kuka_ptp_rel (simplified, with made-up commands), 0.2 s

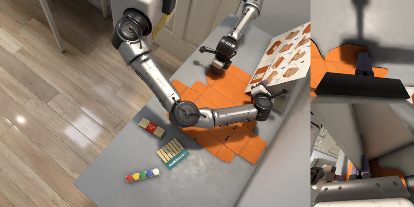R joints 68 25 -74 69 140 -57 131, 616 -11 952, -11 95 -29, 87 -5 -49, 3. L joints 86 20 -103 115 80 -79 85, 399 16 875, 1 0 -100, 20 98 0, 0. Torso joints 288. Base. Camera 428 -807 1893, -18 44 -88, 88 47 6

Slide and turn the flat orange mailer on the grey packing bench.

R: PTP_REL {A1 0.09, A2 -0.39, A3 0.15, A4 -0.94, A5 0.06, A6 -0.52, A7 -0.27}
R: GRIP(0.3)
L: PTP_REL {A1 0.01, A2 0.03, A3 0.00, A4 0.06, A5 0.01, A6 -0.02, A7 0.02}
L: GRIP(0.4)
